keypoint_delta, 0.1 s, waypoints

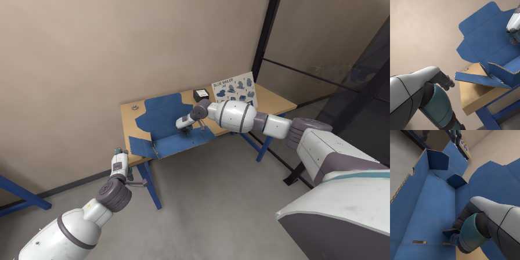R -64 622 677, 4 93 36, -100 4 2, 0, tips 20 48 152, 29 64 154, 6 65 153. L -343 608 412, -22 85 48, 35 53 -77, 119, tips 21 14 152, 30 -128 154, 6 -130 154. Base. Head -25 42. Camera 664, 0 67 74, 100 0 0

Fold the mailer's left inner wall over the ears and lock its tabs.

R501504502500501498500501498t506531486i500480491m500490495 L500498501500500500500500500t500499501i500499500m500500500 B501500500 E502499
